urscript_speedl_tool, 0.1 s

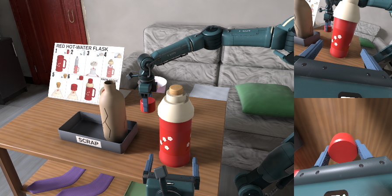R -17 545 921, 0 100 0, 22 0 97, 69. L 54 467 479, 16 6 99, 99 0 -16, 110. Base. Camera 596, -2 48 88, 100 4 0

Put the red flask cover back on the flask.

speedl(in_tool([0.000, 0.002, -0.234, 0.00, 0.00, 0.00]), a=5) # right
rq_move(119) # right
speedl(in_tool([0.000, 0.000, 0.000, 0.00, 0.00, 0.00]), a=5) # left
rq_move(0) # left
set_base([0.000, 0.000, 0.00])
